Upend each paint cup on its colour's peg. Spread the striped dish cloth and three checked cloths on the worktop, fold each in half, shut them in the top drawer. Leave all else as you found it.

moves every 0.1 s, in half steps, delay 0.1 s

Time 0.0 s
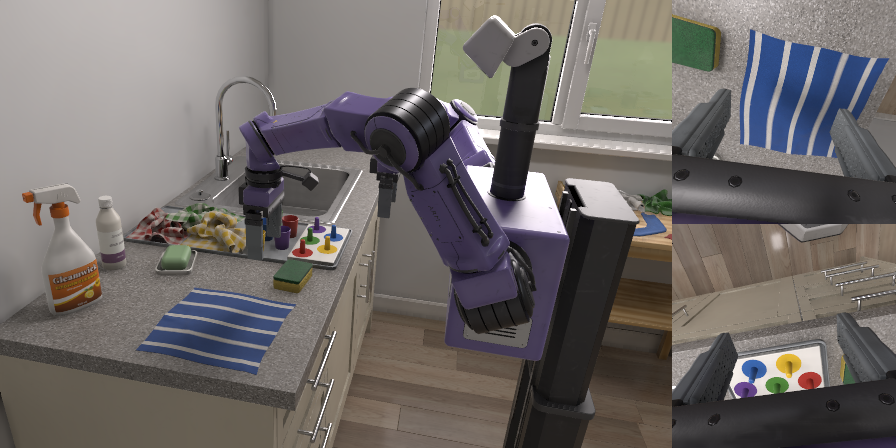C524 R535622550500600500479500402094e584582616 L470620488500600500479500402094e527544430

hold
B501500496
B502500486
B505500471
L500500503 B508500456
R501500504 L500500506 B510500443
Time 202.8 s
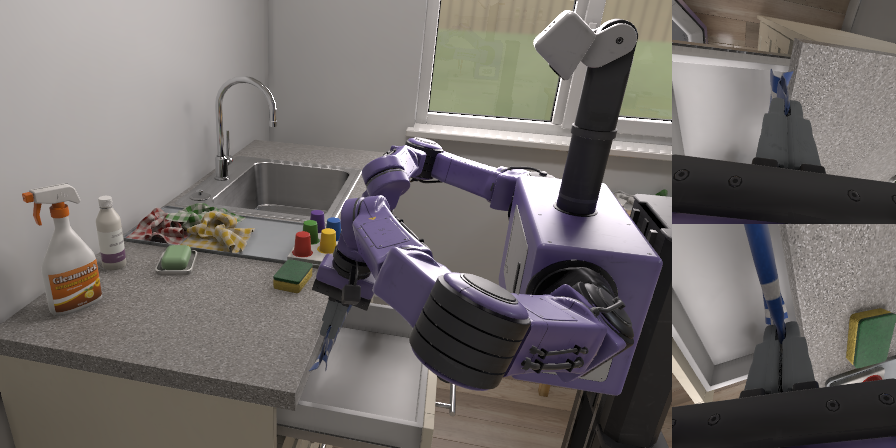C524 R514635493477597505405476521007e556595568 L503636442476597505405475521004e538573359

hold
hold
hold
hold
hold
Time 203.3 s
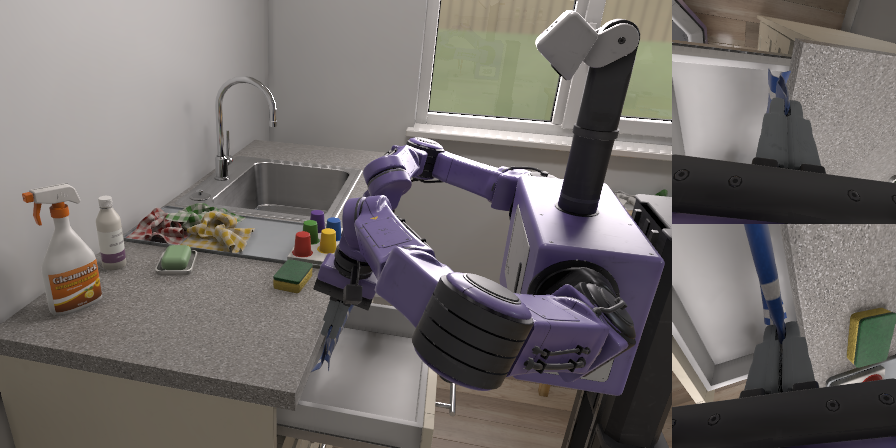C524 R515635493476597505405476521007e556595568 L504636442476597505405475521004e538573359

hold
hold
hold
hold
hold
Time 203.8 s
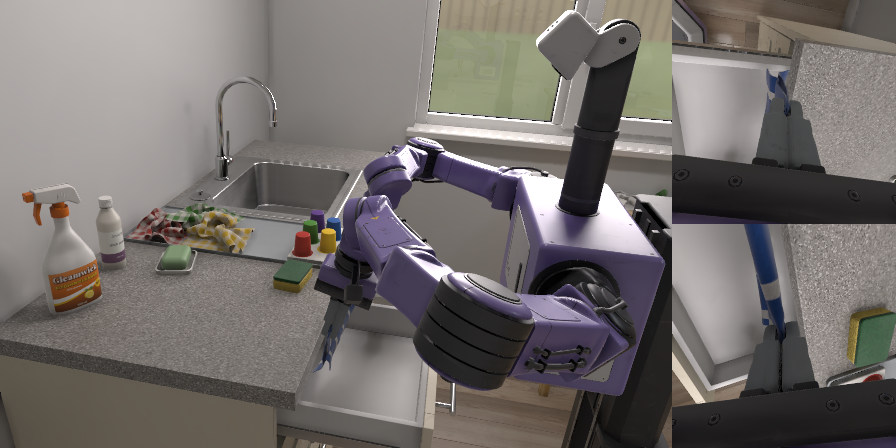C524 R515635493476597505405476521007e556595568 L504636442476597505405475521004e538573359

hold
hold
hold
hold
R504506510500500503500 L505506509501500501500
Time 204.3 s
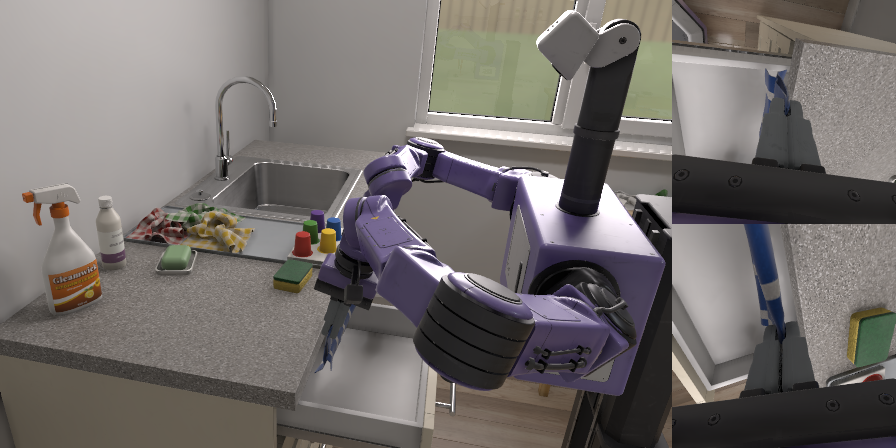C524 R515635493476597505405476521007e556595568 L504636442476597505405475521004e538573359

R509512519501500504500 L509512519501500504500
R512520532501500507500 L512520532501500507500
R517524541502500509500 L516524542502500509500
R520530549502500511500 L520528549501500510500
R522534555502500511500 L524532554502500511500
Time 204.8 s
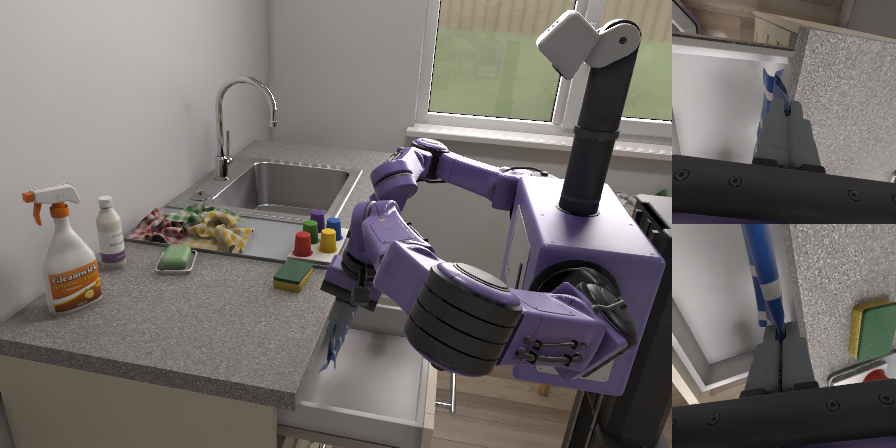C524 R517638498472596506406472520007e559597572 L506639447472596506406471520004e536572362

R524536557502500511500 L525536558502500511500e467494553
R523540559503500513500 L525538558503500513500
R522542555503500513500 L522540555503500513500
R521542551503500513500 L521542551503500513500
R519542542503500513500 L517542544503502513500
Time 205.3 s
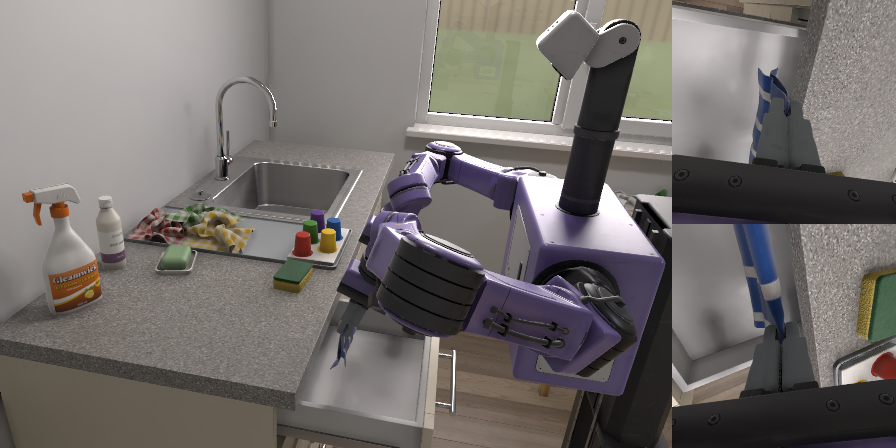C524 R521646509464593508409463520007e570601583 L511646459463593507409463519004e529570374

R512542535503500513500 L512542535503502513500
R503544521505500514500 L503542521505502514500
R495546512505500517500 L494544511505500517500e482520524
R487550506505500517500 L486550505506500519500
R480552504504500520500e506534500 L480552504504500520500
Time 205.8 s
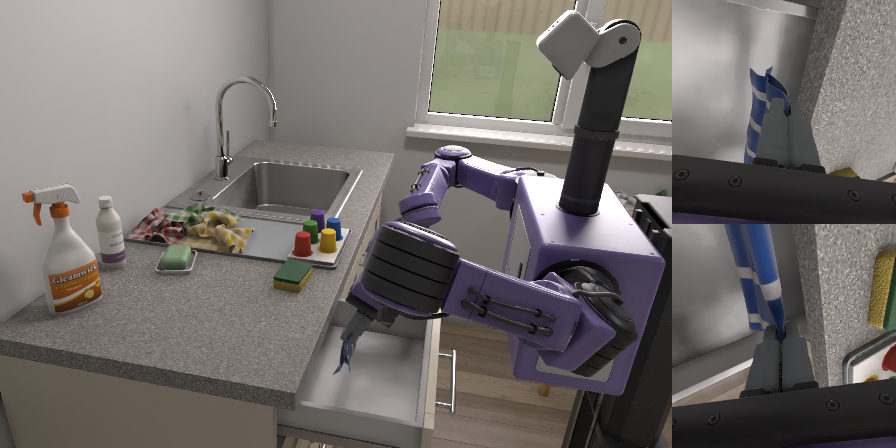C524 R523656515454588510414453518007e579605587 L512656465454588510414453519004e525571384

R476554506504500520500 L476556506506500522500
R473556505504500523500 L474556507504500523500
R473556505504500523500 L473556505504500523500
R473554505504500523500 L474554504504500523500e480542526
R476552506504500520500 L474552504504500520500
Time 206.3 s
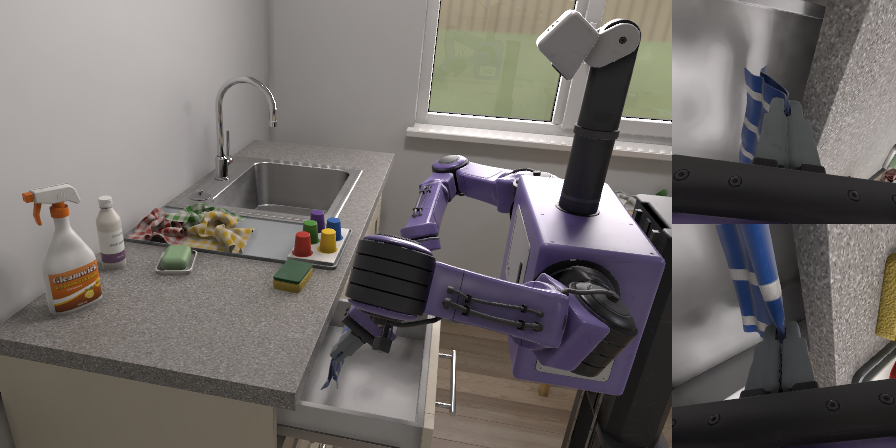C524 R517667516441580513422440517006e579611587 L507667466441580512422440517004e521578390

R477550504504500520500 L476550503504500520500
R480546504503500519500 L479546503504500520500
R484544503503500516500 L484542503505500517500
R494536502 L494534502
R504530499500500503500 L504530499501500501500
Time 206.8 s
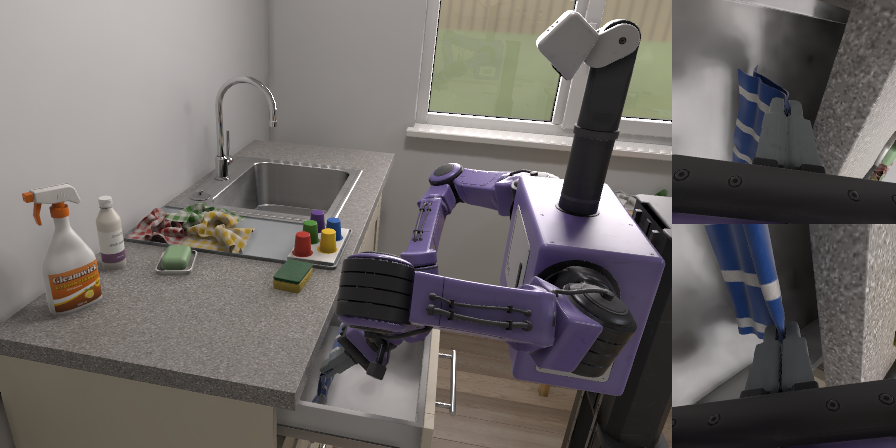C524 R513677517431571515430430515006e578617586 L502677467431571515430430515004e518586395

R514524498500500497500 L513524497499500496500
R520520496500500494500 L519522494498500494500
R523520496499500493500 L524520494498500494500
R524518494498500494500 L526518493498500494500
R527518495498500494500e510512502 L527518495499500493500
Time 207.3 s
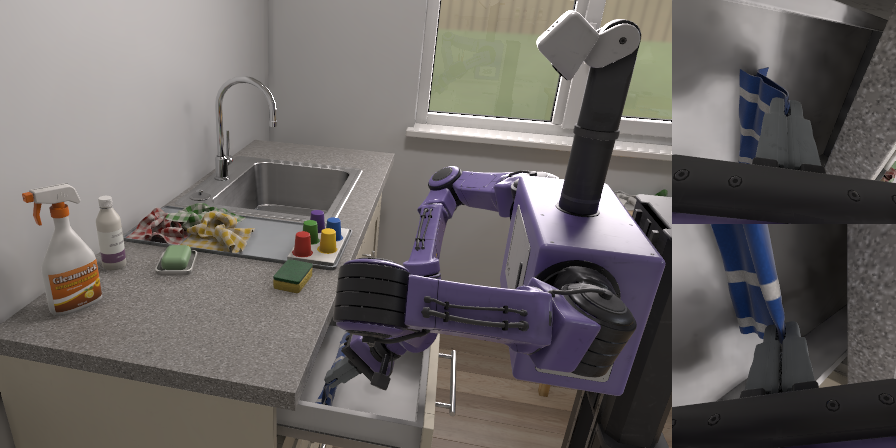C524 R516682517433573515429431515006e578619585 L505682466433573514429431515004e517590397

R527518495498500491500 L526518493499500493500
R527518495498500489500 L527518495499500490500e499516496
R527518495498500486500 L527518495497500487500
R530518495497500481500 L529518493495500483500
R532518493496500480500 L530518492496500480500
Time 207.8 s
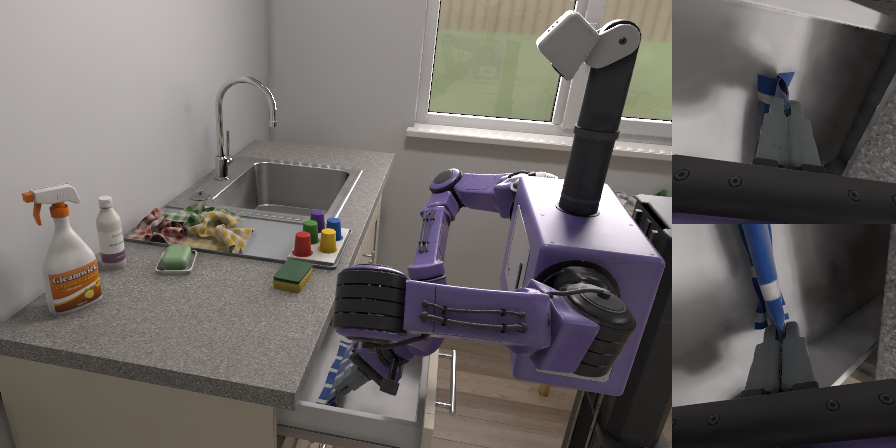C524 R522686515438577514424437516006e580621585 L511686465438577513424437516004e517592397

R532518493496500477500 L532520493496500477500
R532518493496500477500 L532518493496500477500
R529518493496500477500 L529518493496500477500
R527518495496500477500 L529518493496500477500
R526518496496500477500 L524518494496500477500
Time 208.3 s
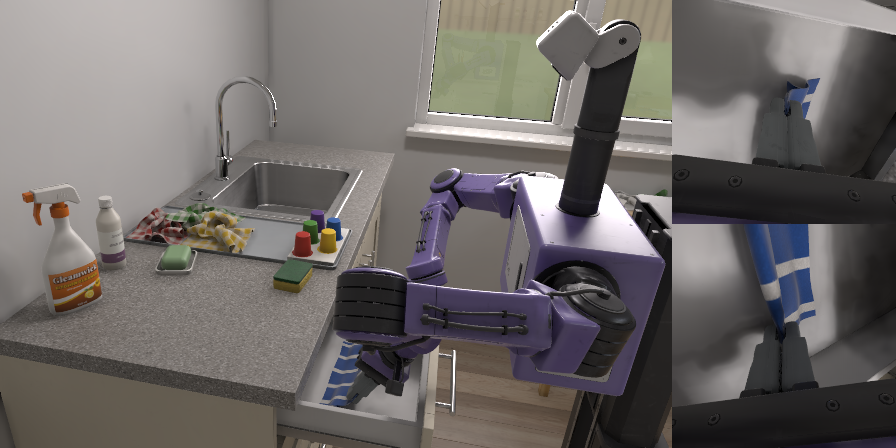C524 R528690514451587511415450518006e580621585 L517690463451586511416450518004e517592396

R523518496494500476500 L524518494494500476500
R523518496494500476500 L523518496494500476500
R523518496494500476500 L523518496494500476500
R520518496494500476500 L520518496496500474500
R520518496494500476500 L520518496496500474500e501512492
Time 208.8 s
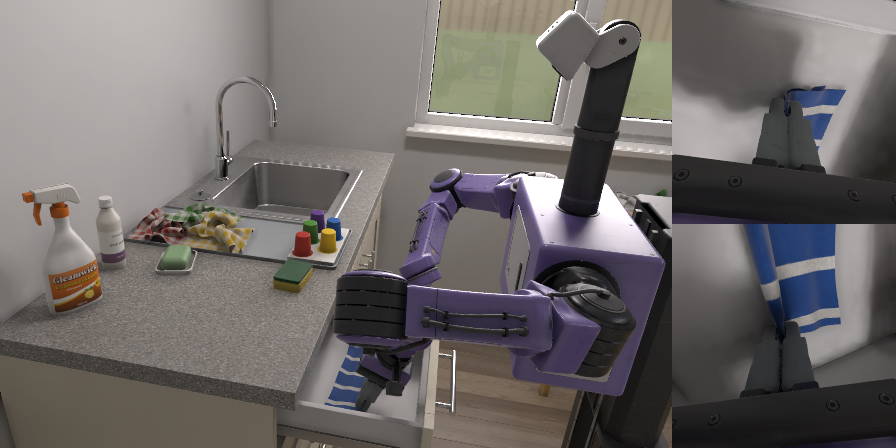C524 R533693513466594507408466520007e580621585 L522693462466594507408465520004e517592395

R519518497494500476500 L517516495494500476500e499512487
R519516497496500477500 L517516495494500478500
R514512498496500480500 L516512497496500480500
R511508498497500484500 L511510498498500483500
R507506499498500489500 L507506499
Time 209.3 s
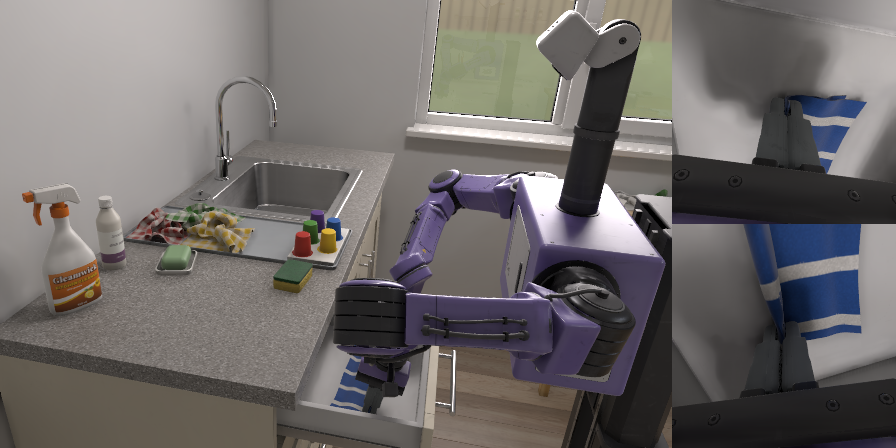C524 R536697512482598504404481521007e579621585 L525697462481598504404481521004e517595394

R504504499
hold
L501500499499500499500
hold
L500500500
hold
